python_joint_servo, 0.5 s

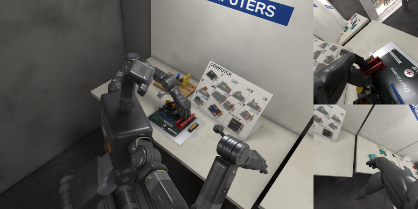R joints 146 86 -82 107 97 -108 22, 339 -443 335, 0 0 -100, 100 0 0, 96, tips 15 -12 123, 21 106 124, 4 106 125, -13 107 122, -28 104 102. L joints 89 62 -86 130 81 -45 5, 393 109 50, 6 -12 -99, -44 89 -13, 17, tips 15 -30 124, 24 -63 126, 6 -63 125, -9 -39 65, -22 -40 59. Torso joints 203. Base. Camera -128 -767 1110, 27 67 -69, 93 -37 1
right.servo_j([2.547, 1.502, -1.435, 1.871, 1.686, -1.884, 0.389])
right.gripper.move(0.096)
right.move_thumb(0.015, -0.012, 0.123)
right.move_index(0.021, 0.106, 0.124)
right.move_middle(0.004, 0.106, 0.125)
right.move_ring(-0.013, 0.107, 0.122)
right.move_little(-0.028, 0.104, 0.102)
left.servo_j([1.554, 1.085, -1.499, 2.266, 1.415, -0.793, 0.089])
left.gripper.move(0.017)
left.move_thumb(0.015, -0.030, 0.124)
left.move_index(0.024, -0.063, 0.126)
left.move_middle(0.006, -0.063, 0.125)
left.move_ring(-0.009, -0.039, 0.065)
left.move_little(-0.022, -0.040, 0.059)
torso.move(0.203)
base.move(0.000, 0.000, 0.000)

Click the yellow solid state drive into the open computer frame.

right.servo_j([2.545, 1.503, -1.437, 1.873, 1.686, -1.881, 0.388])
left.servo_j([1.690, 1.156, -1.405, 2.090, 1.786, -0.979, -0.200])
left.gripper.move(0.021)
left.move_thumb(0.015, -0.029, 0.125)
left.move_index(0.024, -0.064, 0.126)
left.move_middle(0.006, -0.065, 0.126)
left.move_ring(-0.009, -0.040, 0.065)
left.move_little(-0.022, -0.040, 0.060)
torso.move(0.204)
